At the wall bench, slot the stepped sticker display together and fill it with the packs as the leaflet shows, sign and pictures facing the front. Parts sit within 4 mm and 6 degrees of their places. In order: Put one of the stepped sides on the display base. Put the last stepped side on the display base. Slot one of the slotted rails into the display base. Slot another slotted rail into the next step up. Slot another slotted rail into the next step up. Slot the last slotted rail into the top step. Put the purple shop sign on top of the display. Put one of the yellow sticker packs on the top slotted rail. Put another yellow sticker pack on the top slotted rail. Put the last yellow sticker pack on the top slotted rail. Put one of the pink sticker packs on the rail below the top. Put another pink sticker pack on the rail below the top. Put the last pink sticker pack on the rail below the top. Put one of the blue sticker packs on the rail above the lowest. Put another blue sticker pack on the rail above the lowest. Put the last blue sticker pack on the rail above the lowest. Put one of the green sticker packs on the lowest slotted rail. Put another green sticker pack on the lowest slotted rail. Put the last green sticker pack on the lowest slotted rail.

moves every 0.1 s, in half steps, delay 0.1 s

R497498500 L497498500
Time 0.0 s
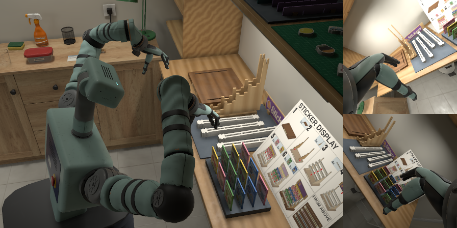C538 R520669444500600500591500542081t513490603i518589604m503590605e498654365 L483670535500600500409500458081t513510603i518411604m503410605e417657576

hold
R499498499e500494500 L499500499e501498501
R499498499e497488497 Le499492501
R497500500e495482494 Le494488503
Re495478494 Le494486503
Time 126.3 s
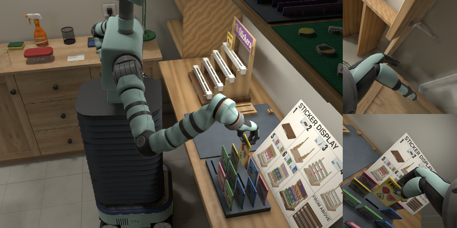C538 R562695463507600501598493517001t512536603i517549606m503549606e478696458 L455781680546582535435557450081t513510603i518411604m503410605e399701694

R494466606t500505499m501497499e507480496
R495476610501498499500e511480498
R498480610503498497500e518478499
R499480609e528474501
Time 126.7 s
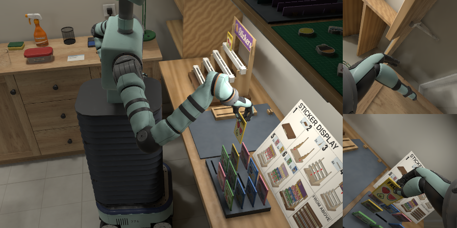C538 R561689486508600501598492518000t512535604i518548606m504548606e481691457 L455781680546582535435557450081t513510603i518411604m503410605e399701694

R501480610503498497500e537470504
R502480612503496497500e545470511
R504482611e553470517
R504482611503498497500e564472526
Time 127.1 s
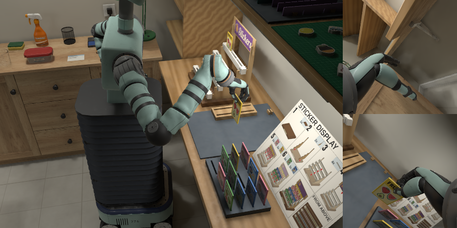C538 R561686507509600501598491519000t512535604i518548606m504548606e488685458 L455781680546582535435557450081t513510603i518411604m503410605e399701694

R506482611503498497500e572476534
R508482609503498497500e579478545
R509482611503496497500e580482552
R509482611503496497500e581482564
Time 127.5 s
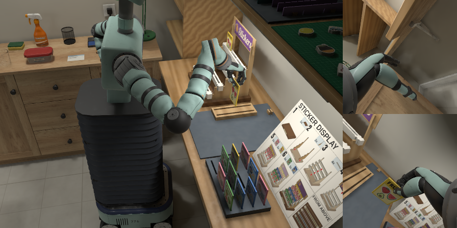C538 R562683530511599502598489519000t512535604i518548606m504548606e503678466 L455781680546582535435557450081t513510603i518411604m503410605e399701694

R509482611503498497500e576482569
R511482612503498494500e572480575
R512484611e567482585
R512484611e561482591
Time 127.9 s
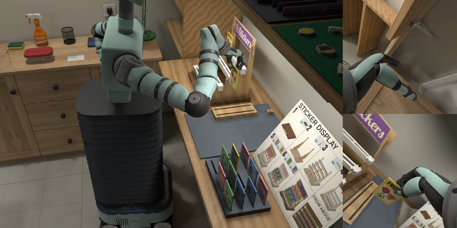C538 R565680554513599503597487520000t512535604i518548606m504548606e520673481 L455781681546582535435557450081t513510603i518411604m503410605e399701694

R512484611503496497500e552482593
R513484610e545484597
R515484608e537482599
R513486610e529484603
